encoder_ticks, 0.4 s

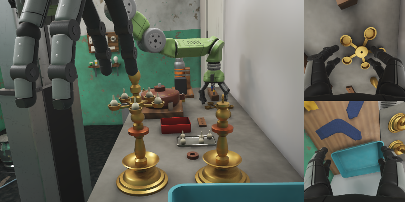R joints 46 -7 95 29 109 160 -27, 385 -512 343, 0 0 -100, 0 100 0, 126, tips 18 -74 147, 18 74 147, -18 74 147, -18 -74 147. L joints 41 9 22 56 147 106 -80, 419 495 32, 0 0 -100, 100 -9 0, 76, tips 19 46 147, 18 -46 147, -18 -46 147, -18 46 147. Torso joints 817. Base. Camera 540 -766 391, -31 91 -27, 95 31 -6
2572,1967,3131,2380,3290,3871,1743,126,18,-74,147,18,74,147,-18,74,147,-18,-74,147,2519,2155,2296,2690,3717,3250,1140,76,19,46,147,18,-46,147,-18,-46,147,-18,46,147,817,0,0,2048

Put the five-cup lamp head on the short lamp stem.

2572,1967,3131,2380,3290,3871,1743,126,18,-74,147,18,74,147,-18,74,147,-18,-74,147,2520,2177,2264,2663,3739,3202,1162,76,19,46,147,18,-46,147,-18,-46,147,-18,46,147,817,0,0,2048
